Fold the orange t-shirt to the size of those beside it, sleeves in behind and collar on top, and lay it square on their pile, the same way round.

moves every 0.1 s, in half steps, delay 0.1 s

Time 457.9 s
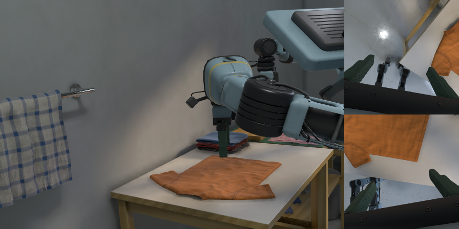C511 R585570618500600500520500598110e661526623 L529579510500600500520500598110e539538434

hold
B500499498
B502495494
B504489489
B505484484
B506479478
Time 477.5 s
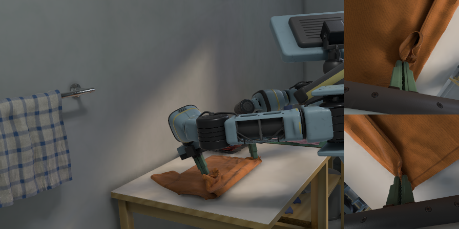C511 R576630641509592461471539587003e646571681 L520626592536592485584461463002e524570526

R498506503496518495500 L491526506497494498500
R499506502498516496500 L494524505497496498500
R499506502498512496500 L495520504497496498500
R497502501499508497500
L499504502
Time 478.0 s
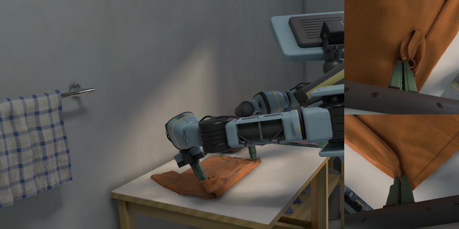C511 R576632642507591458484542589003e647572682 L519631593539591484585458468002e525573529

R500500500500500500500 L500500500
hold
hold
hold
R500500500502500501510 L500498500502500501510
R500500500504500501513 L499498502502500504514
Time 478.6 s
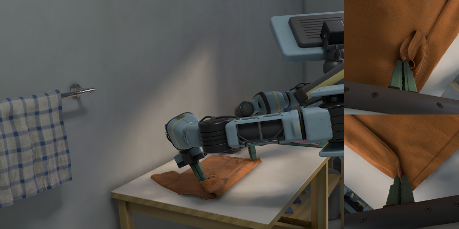C511 R576632642507591459484542589006e647572682 L519631593539591485585459468007e525573529

R500498500507500500500 L497498501502500504500
R499498502507500500507 L497498501501500506507
R499500504508500503500 L497496501503500507500
R499500504508500503507 L496496502504500508507
R500500507509500501500 L493496503503500509500
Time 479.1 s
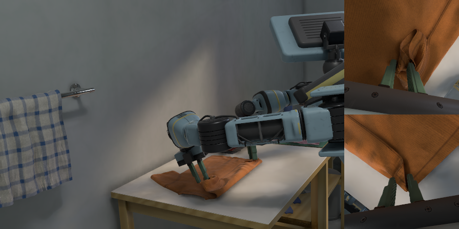C511 R575631643506593464483536592029e646571682 L518630593534593487587464467030e525572527

R499500509510500500504 L493496503503500509504
R499500509511500502500 L492498504503500509500
R499500509511500502500 L491498503503500509500
R499500512512500501500 L488498504505500511500
R497500515513500502500 L487500505505500513500e496486492
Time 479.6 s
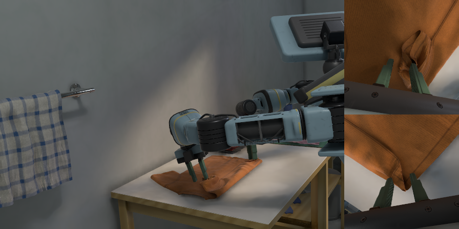C511 R575631645505596473483527595034e646569682 L516630594525596490590473466035e524571525

R498500518515500503500e497480501 L484500506507500515500
R499500523517500504500e503482502 L478500507506500516500
R499498526518500502500 L475500507506500516500
R498500528518500502500 L474500509506500516500
R496500527518500502500 L474500509506500516500
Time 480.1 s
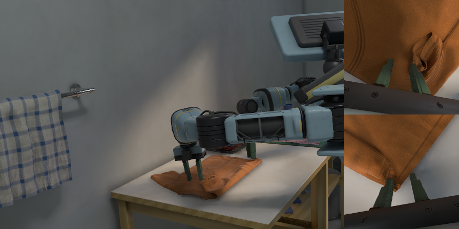C511 R575631651502599488482513598034e646566682 L511630596511599495593488465035e523568523

R493500524517500504500 L476500510506500516500
R489498519513500502500 L482498509505500513500
R488496514509500501500 L484496509504500508500
R488488511 L485490507502500504500
R486480510502500501500 L488482507
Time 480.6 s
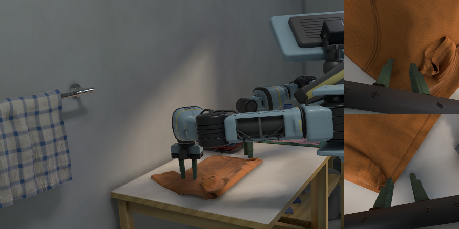C511 R572631656500600500482500598034e645564682 L505629598500600500594500465035e523567523

R486472510 L491474506
R486468510 L491470506
R486464510 L491468506
R487462508 L494468505
R489464509e491480496 L495466504
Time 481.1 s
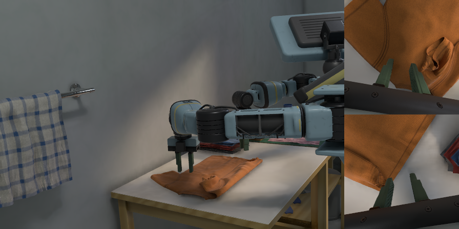C511 R568621659500600500482500598034e643560681 L502621600500600500593500465035e523563525

R490464508e495476497 L495468504
R491466506 L496470502
R491472506 L496474502
R495486504 L497486501
hold
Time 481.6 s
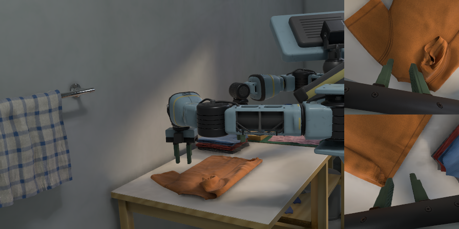C511 R566614661500600500482500598034e641556680 L501614600500600500594500465035e524560526

R500500500
hold
R501500498
R504500498 L504500498 B501500500
R508500496 L508500496 B504500500
R510500492 L510500492 B507500500
R514500490 L514502490 B510500500
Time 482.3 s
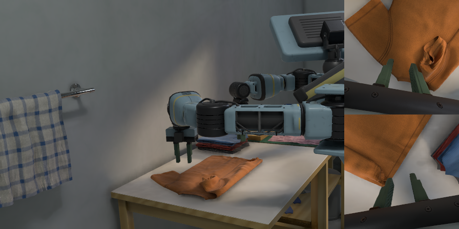C511 R566614660499600500482500598034e641556681 L502613600500600500593500465035e522560525

R518500488 L518502488 B512500500
R522500486 L522500486e495490479 B513500500
R523502484 L523500484e495490479 B514500500
R523500484 L526500484e495496479 B515500500
R523500484 L524502483e495502479 B515500500
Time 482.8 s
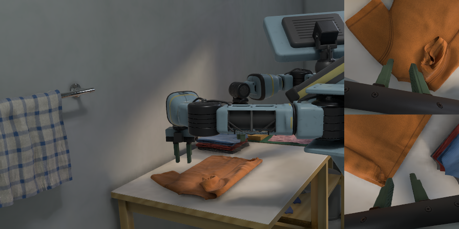C511 R566614661499600500482500598034e640556686 L502613600500600500594500465035e516559524

R521500483 L523500484 B514500501
R520500485 L522498486 B513501501
R519500486 L519498486 B511501500
R514500490 L515500489 B509500500
R512500493 L510500492 B507500500
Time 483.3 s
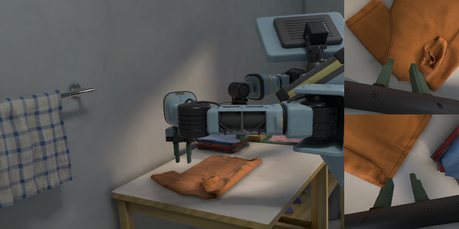C511 R565614660499600500482500598034e637556692 L501614600500600500594500465035e508559523

R508500496 L507500497 B504500500
hold
L501500498
hold
hold
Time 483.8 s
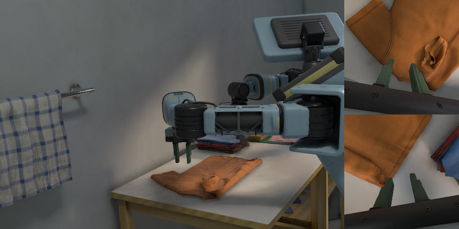C511 R565614660499600500482500598034e636556692 L501614600500600500594500465035e507559523

hold
R502502497500494500500 L504502498500494500500
R505504493500486500500 L509504497500490500500
R506506492500482500500 L513506495500486500500
R507506490500480500500 L513506495500484500500
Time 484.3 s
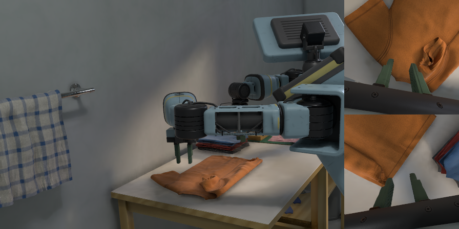C511 R566614659500600500474500597034e636557692 L503614600500600500596500471035e507559522

R508506488500476500500 L515506493500482500500
R507508486500474500500 L515506493500482500500
R507508486500472500500 L517508492500480500500
R507508486500472500497 L519508494500478500497
R510508485500472500500 L520508492500478500500
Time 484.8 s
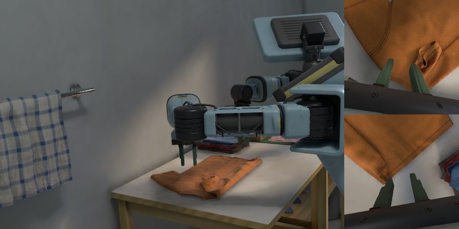C511 R568616656500600500451500587034e637558693 L507616598499600500599501489033e507561520

R510510485500470500500 L520508492500476500500
R510510485500468500500e498498499 L521510490498476499500
R510510485500468500500 L521510490498476499500
R510508482500468500500 L521510490500476500500
R510510482500468500500 L520508492500476500500e499498494
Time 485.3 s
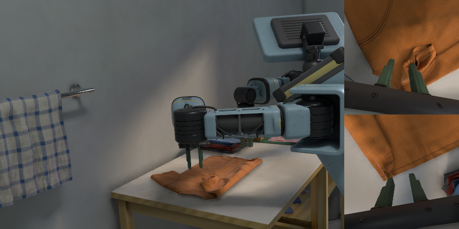C511 R571619652500600500430500572031e637558693 L512618596500600500600500509032e507562519

R509510484500468500500 L520508492501476498500
R510510485500468500500 L520508492501476498500
R510508485500470500500 L520508492500476500500
R510508485500472500497 L519508494500478500497
R509508487500474500500 L519508494500480500500
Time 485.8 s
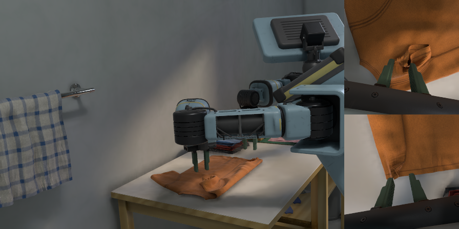C511 R573621648500600500412500548031e636560693 L517621594500600500595500531032e506562517

R507508486500474500500e498496499 L517508492500480500500
R506508487500476500500 L515508493498482499500
R507506490500478500500 L513506495500484500500
R507508490500480500500 L513506495500486500500
R506504492500484500500 L511504495500488500500
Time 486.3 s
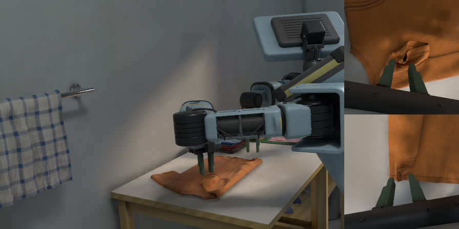C511 R576623644500600500403500526028e636561692 L522623592500600500588500548029e507563515

L507502497500492500500
hold
R500500500500500500500 L500500500
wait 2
R499506502 L500506500
R499512502 L500512500
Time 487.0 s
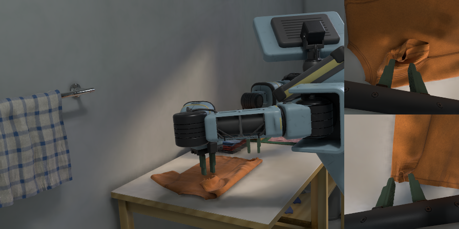C511 R576624644500600500402500522028e636561692 L523623591500600500586500551029e507564515

R498516499 L499518502
R498518499500500500497 L497520501
R500522500 L498520499
R500522500 L498520499
R500518500 L499518502
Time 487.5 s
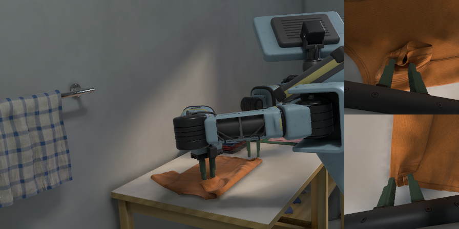C511 R576629644500600500402500522025e635563692 L522628591500600500586500551029e507566515

R500514500 L499514502
R500508500 L500508500
hold
hold
R500500500500500500494 L500500500500500500492
hold
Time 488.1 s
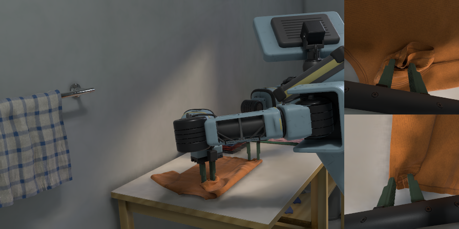C511 R576631644500600500402500522025e635565692 L522631591500600500586500551029e507568516

hold
hold
R500500500500500500492 L500500500500500500492
hold
hold
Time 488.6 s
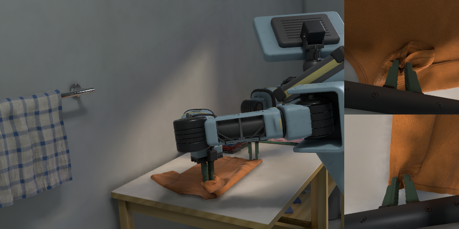C511 R576631644500600500402500522011e635565692 L522631591500600500586500551013e507568516

hold
R500500500500500500494 L500500500500500500494
R500500500500500500494 L500500500500500500494
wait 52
R499498502498506499500 L497496501499506497500
R498496503497512498500 L496492502499512494500
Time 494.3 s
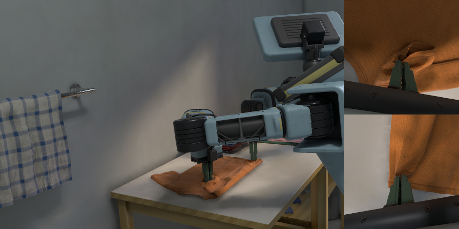C511 R576631644500600500402500522002e635565692 L522631591500600500586500551004e507568516

R498496503495516497500 L496492502497514493500
R499498502493518495500 L496492502497516493500
R498498503491520496500 L493492503498518492500
R497496505491522496500 L493490503500520490500
R497496505492524494500 L493490503498522489500
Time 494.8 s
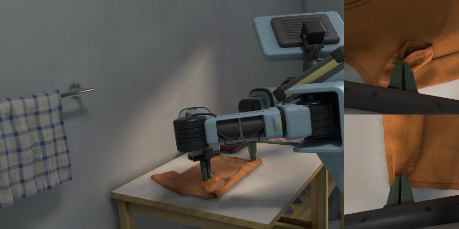C511 R575630644503600494407505536002e636566692 L521629592506600498592495539004e507567516

R498496503492526494500e505496503 L493492503497522491500
R498496503491526496500 L493492503498524492500e499494512
R497496505489528495500 L493492503498524489500e500494510
R497496505489528495500 L492490504498526489500e501492516
R498500506490530493500 L492496504498526489500e502498518
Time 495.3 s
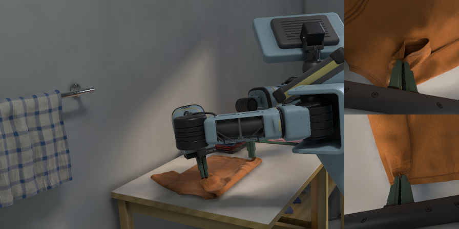C511 R574629646505599484419513557002e638565693 L519626593515599494597487518004e507566518

R498498506488530492500 L492496504498526489500e502502521
R497498505487530494500 L493494503496528488500
R497500505489530495500 L493496503496528488500
R497500505489532495500 L492498504496528488500
R497500505487532494500 L492500504496528488500
